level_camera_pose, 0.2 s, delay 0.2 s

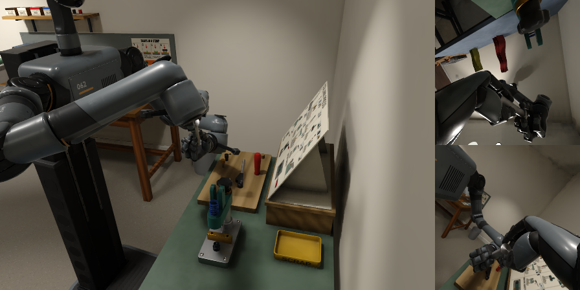R -79 353 774, 1 88 47, 11 -47 88, 22, tips 16 25 123, 25 63 125, 6 63 124, -13 40 60. L -80 420 806, 0 -85 -53, 65 -40 64, 9, tips 17 -29 123, 24 -56 126, 6 -54 125, -14 -43 56. Base. Camera 742, -2 48 87, 100 4 0
R480588444501588547511453588022t500500500i500500500m500500500r500500500 L480605451500415447565460564009t500500500i500500500m500500500r500500500 B500500500

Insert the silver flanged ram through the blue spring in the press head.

R480588444501588547511453588007t502521494i499488496m500491496r500501497 L480605452500415447565460564015t500503500i500497500m500497500
